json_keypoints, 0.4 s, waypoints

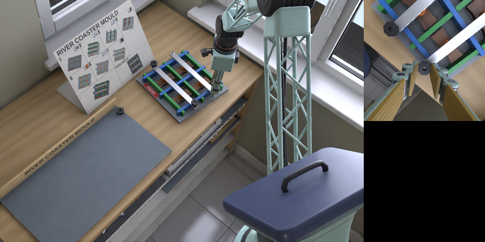R 595 -459 893, 0 0 -100, 57 -82 0, 29. Camera 72 567 2289, 30 -47 -83, -76 -65 9
{"arm": {"points": [595.0, -459.5, 1013.0, 580.8, -439.4, 893.1, 608.4, -479.3, 893.0]}}

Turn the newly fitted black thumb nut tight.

{"arm": {"points": [594.8, -459.7, 1013.0, 595.9, -438.8, 893.1, 593.2, -479.8, 893.0]}}
